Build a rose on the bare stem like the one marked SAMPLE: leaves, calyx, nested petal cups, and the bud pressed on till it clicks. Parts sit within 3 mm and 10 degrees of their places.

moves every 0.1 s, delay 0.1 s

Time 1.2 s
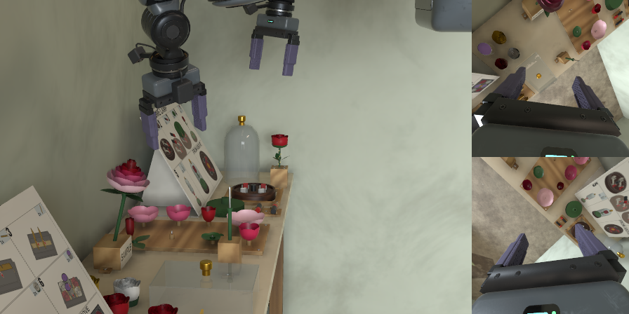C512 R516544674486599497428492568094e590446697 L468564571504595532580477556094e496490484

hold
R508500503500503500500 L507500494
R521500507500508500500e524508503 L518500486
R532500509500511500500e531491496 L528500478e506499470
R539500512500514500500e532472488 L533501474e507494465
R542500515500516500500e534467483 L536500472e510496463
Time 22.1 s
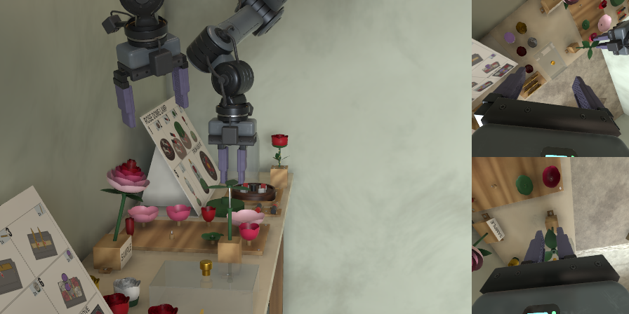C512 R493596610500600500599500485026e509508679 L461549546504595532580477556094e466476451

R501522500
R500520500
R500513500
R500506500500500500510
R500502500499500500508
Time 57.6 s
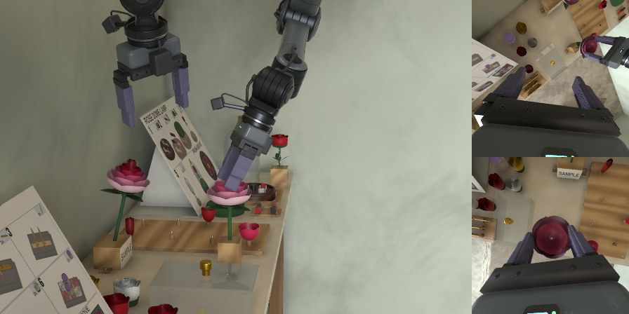C512 R490594599456590492481500598067e533513686 L461549546504595532580477556094e466476451

R504484528
R507496541500500499500
R509506547
R509514546500500499500
R510525540
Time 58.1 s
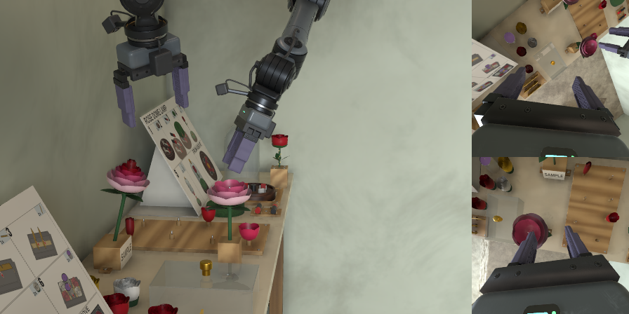C512 R493589616457590492481500598056e542499697 L461549546504595532580477556094e466476451

R510533535500500499500
R510539526500500498500
R509543518
R508543508
R507538503
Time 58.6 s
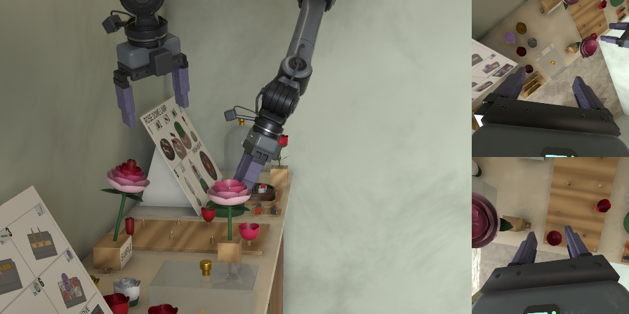C512 R498608633459591492481500598056e546496699 L461549546504595532580477556094e466476451

R505528500
R503519499
R502512499
R502508500
R501505500
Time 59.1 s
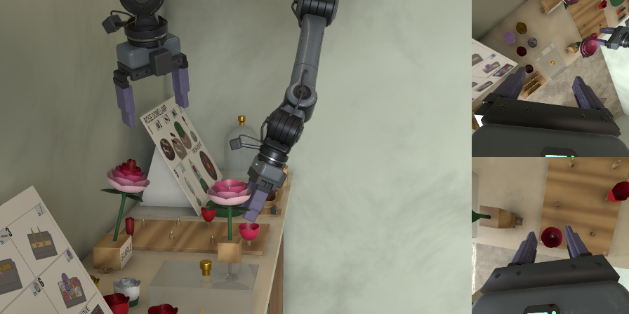C512 R500622633459591492481500598056e545505694 L461549546504595532580478556094e466476451

R500503500
hold
hold
hold
R499503499
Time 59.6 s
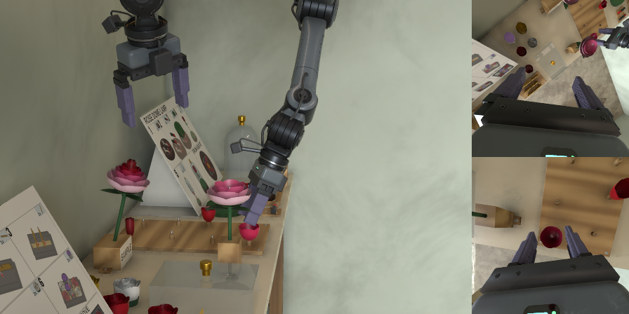C512 R501624634459591492481500598056e545506693 L461549546504595532580477556094e466476451

R499506499
R499508500
R500508500
R500506500
R500503499
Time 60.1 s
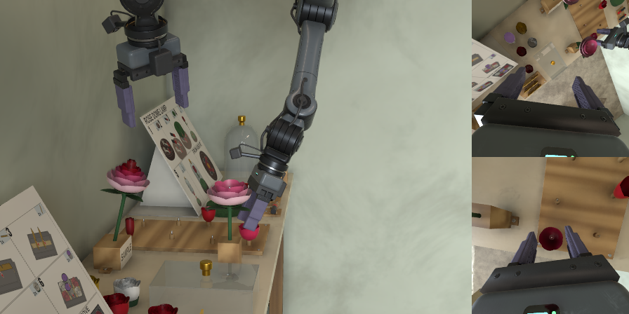C512 R500627633459591492481500598056e545508692 L461549546504595532580477556094e466476451

hold
hold
R500500501500500499486
hold
hold
hold
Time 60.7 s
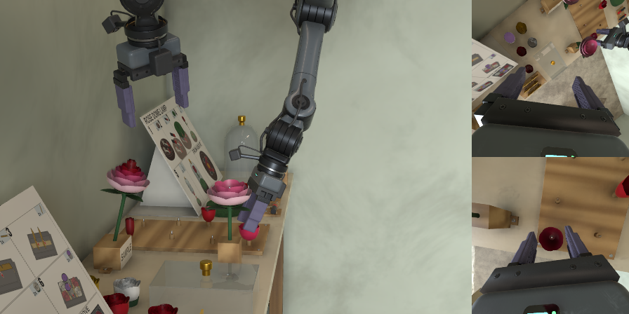C512 R500628633460591492481501598056e544508692 L461549546504595532580477556094e466476451

hold
hold
R500500500500500500495
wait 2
R500491500
R500479498
R498467494
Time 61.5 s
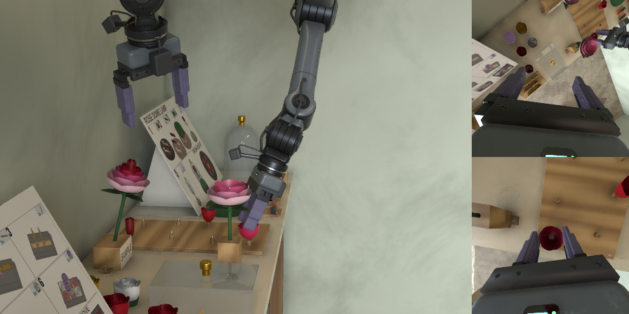C512 R500626634460591492481500598046e545507692 L461549546504595532580477556094e466476451

R496458490
R494453485
R494453482
R493454479
R492455477
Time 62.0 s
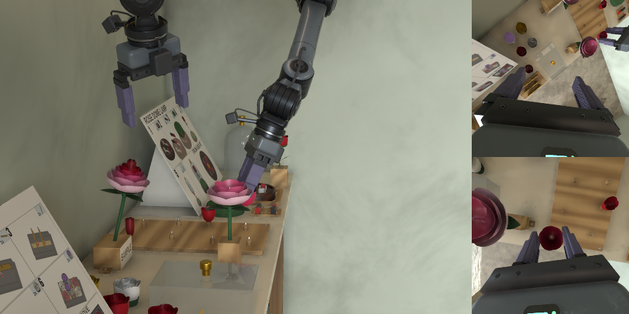C512 R498603627460591492481500598046e546498698 L461549546504595532580477556094e466476451

R490457473
R489461470
R489472469
R490483471
R491489472e489534478
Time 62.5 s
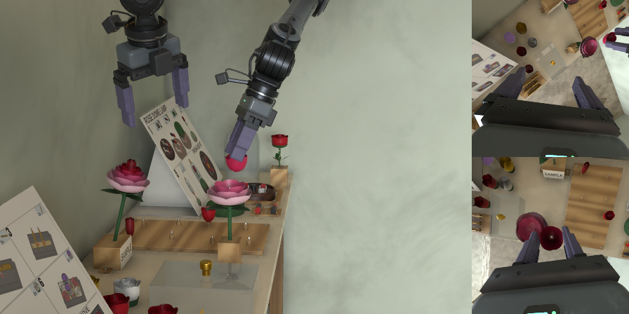C512 R493582612460591492481501598046e541499697 L461549546504595532580477556094e466476451

R492499474e493534477
R495510478501500500500e491524481
R497513487
R500512496500500500500
R501509501
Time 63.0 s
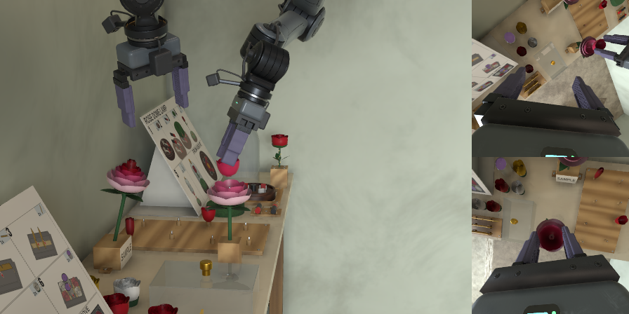C512 R489582600460591493481500598046e535512687 L461549545504595532580478556094e466476451

R501506501
R501503499
hold
R500501500
hold
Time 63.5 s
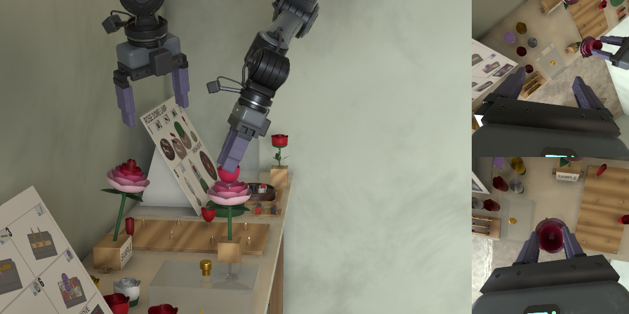C512 R490585600460591492481500598046e532510688 L461549546504595532580477556094e466476451

hold
hold
R501502500
R501504499
R500505499
R500507500
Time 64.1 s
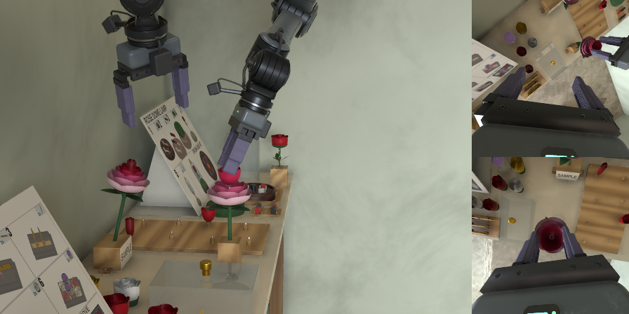C512 R490586600460591492481500598046e531510688 L461549546504595532580477556094e466476451

R500510500
R500512500
R500509500
R500505500500500500510
R500502500500500500508
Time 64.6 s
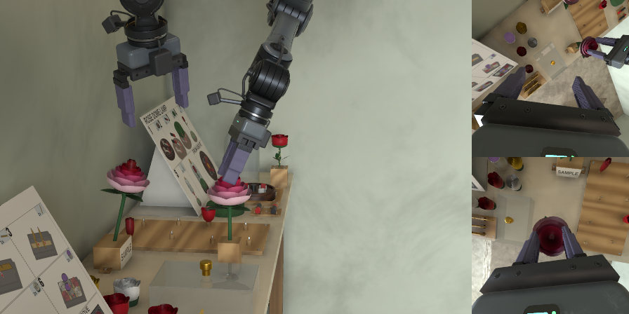C512 R490591600460591492481500598046e528510687 L461549546504595532580477556094e466476451

hold
hold
hold
hold
hold
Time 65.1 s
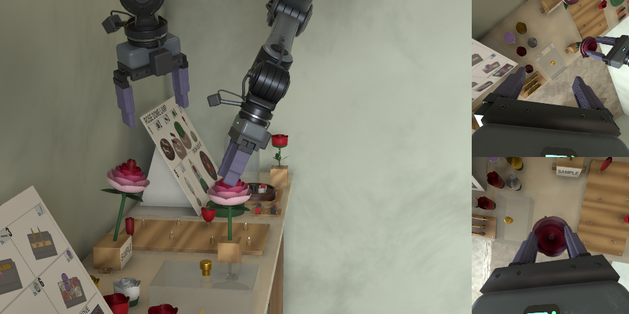C512 R490592600460591492481500598054e528510687 L461549546504595532580477556094e466476451

hold
R499490506
R497482514500500500491
R494487529
R491497542
R489504549
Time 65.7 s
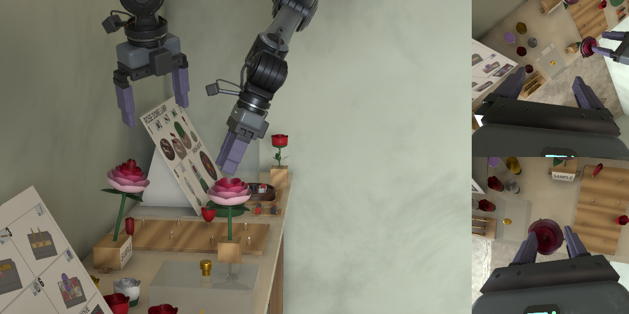C512 R488587606460591492481500598054e532505692 L461549546504595532580477556094e466476451

R489509549500500501500
R489513547
R490517547
R490519546
R491521545500500501500
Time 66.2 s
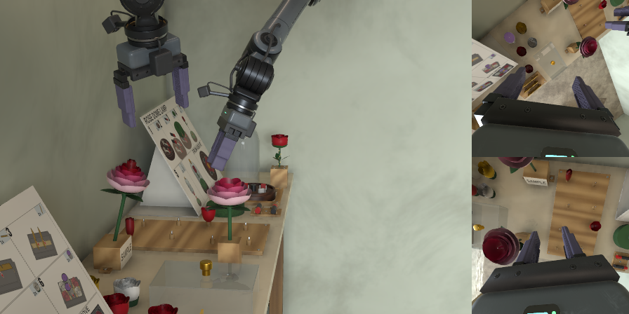C512 R482594635459591492481500598045e542489702 L461549546504595532580477556094e466476451

R490523544
R491526542
R491528541
R492530539
R494530533500500501500
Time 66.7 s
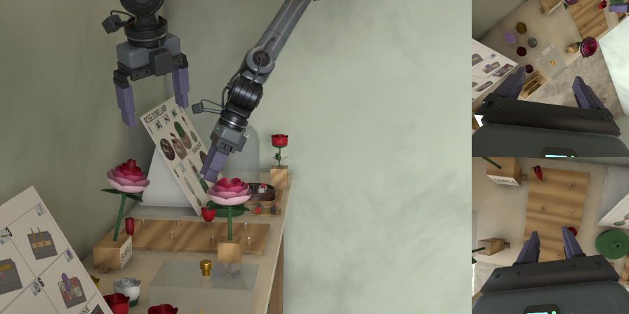C512 R477606657458591492481500598045e543488702 L461549546504595532580477556094e466476451

R496530526
R499525514e492512494
R501519504
R501513500
R502509500
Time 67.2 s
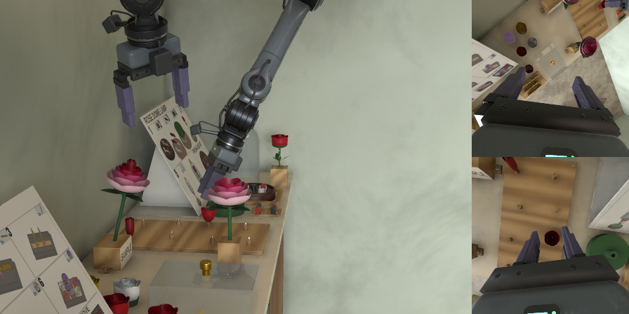C512 R475621668457590492481500598045e540495699 L461549546504595532580478556094e466476451

R501505500
R501503500
hold
hold
hold
